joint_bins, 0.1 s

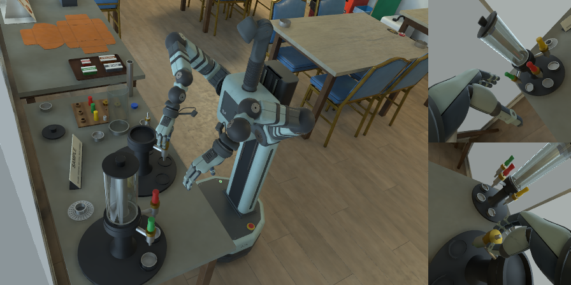R joints 130 13 74 105 52 -5 -29, 462 60 973, -1 0 -100, 78 62 0, 27, tips 13 19 104, 20 59 105, 5 59 105, -9 37 47. L joints 169 41 27 80 64 -34 -58, 502 400 1140, 0 -1 -100, -100 -6 0, 81, tips 13 10 103, 18 -89 104, 3 -89 105, -11 -90 102. Torso joints 625. Base. Camera 918 996 1939, -45 -60 -66, -87 47 16

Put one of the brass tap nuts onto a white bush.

129 125 128 129 132 133 142 38 128 128 128 128 128 128 128 128 128 128 128 128 128 128 128 128 128 128 128 255 128 128 128 128 128 128 128 128 128 128 128 128 128 128 128 128
